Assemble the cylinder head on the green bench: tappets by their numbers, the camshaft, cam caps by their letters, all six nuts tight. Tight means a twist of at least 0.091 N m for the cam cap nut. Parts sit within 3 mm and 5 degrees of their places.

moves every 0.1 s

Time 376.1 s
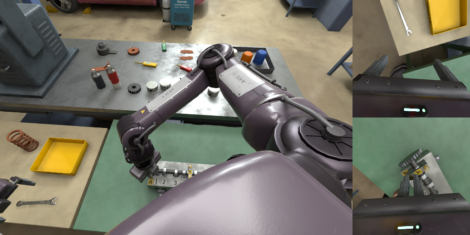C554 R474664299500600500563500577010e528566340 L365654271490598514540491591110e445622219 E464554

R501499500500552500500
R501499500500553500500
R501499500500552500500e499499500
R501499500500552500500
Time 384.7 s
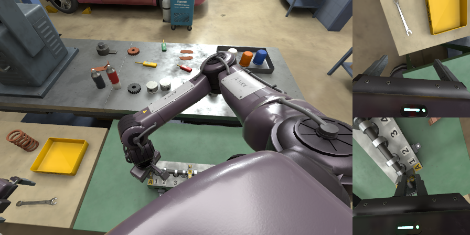C554 R474665300500600500448500415020e530571340 L365654271490598514540491591110e445622219 E464554

R500500499500496500500
R500499499500478500500
R500499499500458500500
R500499498500449500500
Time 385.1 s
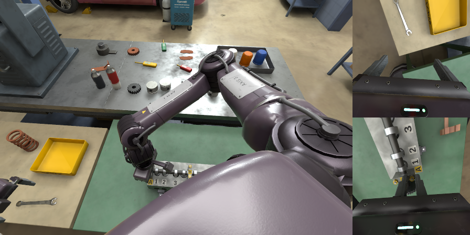C554 R474665300500600500489500401018e529570340 L365654271490598514540491591110e445622219 E464554

R501499499500447500500e493487502
R501499500500448500500
R501499499500448500500
R501500499500448500500e492487501
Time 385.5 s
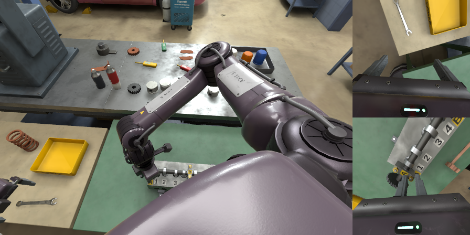C554 R474665300500600500556500417018e526565340 L365654271490598514540491591110e445622219 E464554

R501500500500448500500
R500499499500448500500
R500499499500448500500e492487500
R501499499499448500500
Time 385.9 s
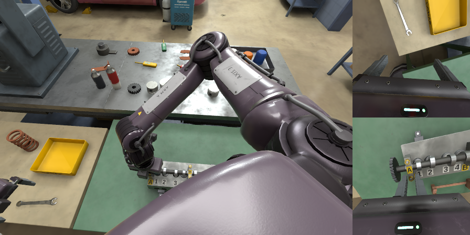C554 R474665300500600500600500493018e523559340 L365654271490598514540491591110e445622219 E464554

R501499499500448500500e491486499
R501500499500448501500
R501500500500448500500e490485498
R501499500500448500500
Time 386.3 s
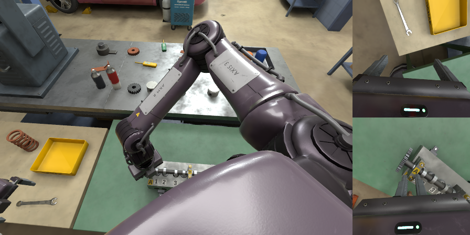C554 R474665300500600500574500567018e519553339 L365654271490598514540491591110e445622218 E464554

R501499500500448500500e497494500
R501499499500448500500e500500500
R501500499500448500500e500501501
R501500500500448500500e499499500
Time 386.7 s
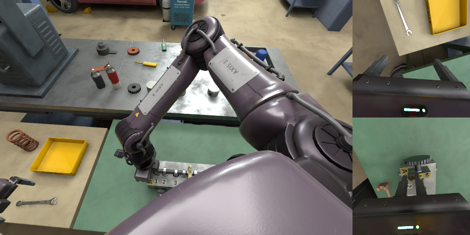C554 R474665300500600500503500600018e517551339 L365654271490598514540491591110e445622219 E464554

R501500500499448500500e501499501
R500499500499448500500e500498500
R501499499500448501500e501499501
R501499499500447501500e502503501 Le498500501
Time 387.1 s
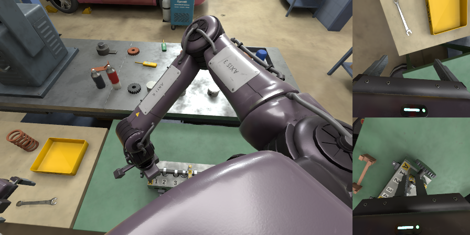C554 R474665300500600500430500571018e517550339 L365654271490598514540491591110e445622219 E464554

R501500499500448500500e501502500
R501500500500448500500e499501500 Le498500500
R501499500500451500500e500499500
R501499500500470500500
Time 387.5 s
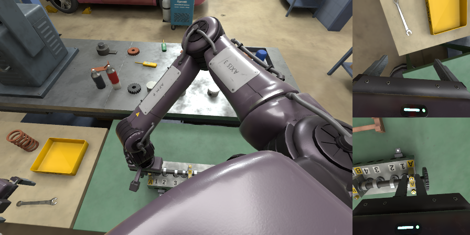C554 R474665300500600500400500505018e518551339 L365654271490598514540491591110e445623218 E464554

R501500499500490500500
hold
R501499499500500500483
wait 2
R501500500
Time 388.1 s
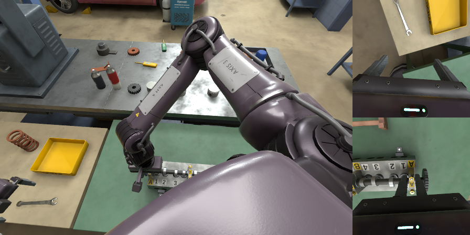C554 R474666300500600500400500502015e517551339 L365654271490598514540491591110e445622218 E464554

hold
hold
hold
hold
R502500500500523500500
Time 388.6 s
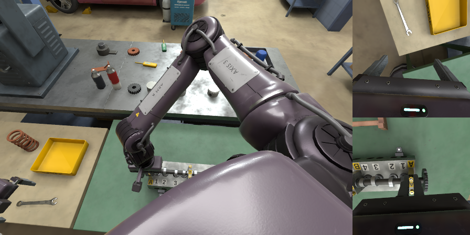C554 R474666300500600500400500507010e517551339 L365654271490598514540491591110e445622218 E464554

R502500500500545500500
R502500500500551500500
R502500500500552500500
R502500500500553500500
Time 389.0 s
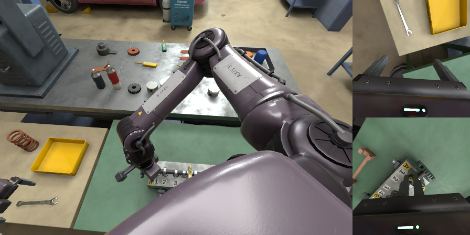C554 R474666300500600500435500576010e522557340 L365654271490598514540491591110e445622218 E464554

R502500500500552500500
R502500500500552500500
R502500500500552499500e505511500
R502500500500552499500
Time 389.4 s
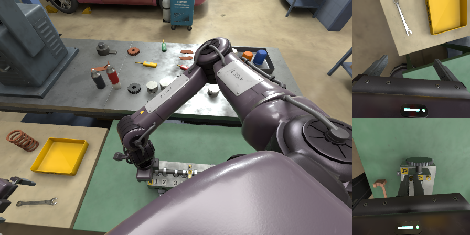C554 R474665300500600500509500600010e526562341 L365654271490598514540491591110e445622219 E464554

R502500500500553500500
R502499500500552500500
R502499500500552499500
R502499500500552499500
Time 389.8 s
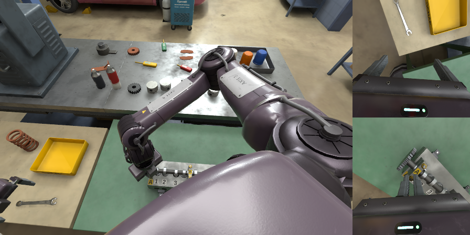C554 R474665299500600500578500562010e529568340 L365654271490598514540491591110e445622219 E464554

R502499500500552500500e504508498
R502499500500552500500e498499499
R502499500500552499500
R502499500500552499500e499502499
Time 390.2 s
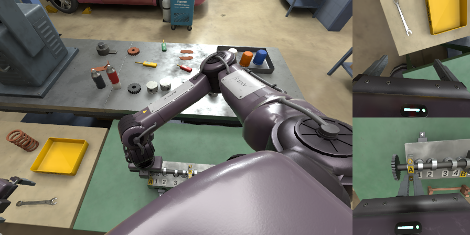C554 R474665300500600500599500486010e530571340 L365654271490598514540491591110e445622219 E464554

R502499500500553499500e496496500
R502499500500552499500
R502499500500552500500e498498500
R502499500500552500500e497497500
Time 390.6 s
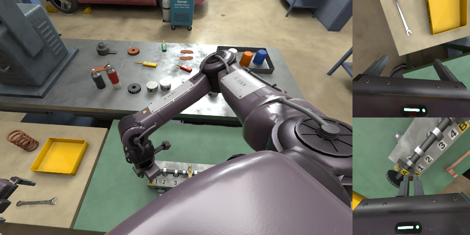C554 R474665300500600500559500419010e530570340 L365654271490599514540491591110e445622219 E464554

R502499500500552499500e498501499
R502499500500552499500e498499500
R502499500500552500500
R502499500500552500500e500500500
